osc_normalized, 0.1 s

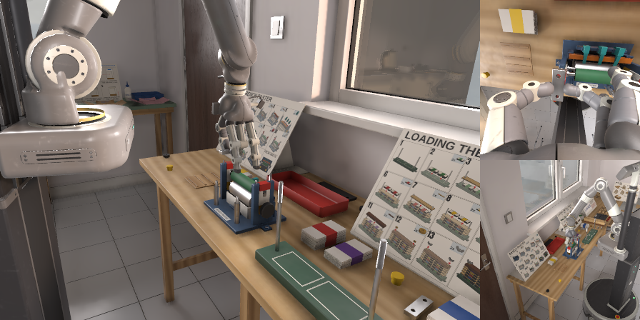R 427 232 159, -3 13 -99, 29 -95 -13, 15, tips 0 -22 158, 30 95 176, 0 15 160, -30 95 176. Base. Camera 236 -723 463, 21 92 -32, 98 -22 2

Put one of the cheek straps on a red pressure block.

[0.001, -0.001, -0.025, 0.007, 0.000, 0.000, 1.00, 0.000, 0.000, 0.000, 0.000, 0.000, 0.000, 0.000, 0.000, 0.000, 0.000, 0.000, 0.000, 0.000, 0.000, 0.000]
